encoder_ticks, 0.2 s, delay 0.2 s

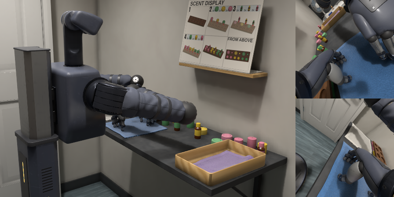R joints 73 13 -86 114 66 -61 16, 346 131 817, 0 0 -100, 8 100 0, 51, tips 15 14 124, 21 80 125, 4 80 125, -13 81 121, -28 83 109. L joints 74 45 -78 96 107 -67 -51, 502 118 817, 0 0 -100, 8 100 0, 52, tips 15 -14 125, 21 -80 126, 4 -80 125, -12 -81 122, -28 -83 109. Torso joints 571. Base. Camera -527 -1153 1342, 62 75 -24, 77 -63 1
2882,2199,1074,3345,2795,1352,2228,51,15,14,124,21,80,125,4,80,125,-13,81,121,-28,83,109,2888,2557,1163,3136,3260,1289,1471,52,15,-14,125,21,-80,126,4,-80,125,-12,-81,122,-28,-83,109,571,0,0,2048

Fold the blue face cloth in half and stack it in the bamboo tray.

2880,2199,1072,3344,2794,1353,2227,46,16,22,124,21,76,125,4,78,125,-13,75,121,-28,77,109,2886,2556,1162,3134,3259,1290,1469,46,16,-21,124,21,-76,126,4,-78,125,-12,-74,122,-28,-77,109,571,0,0,2048
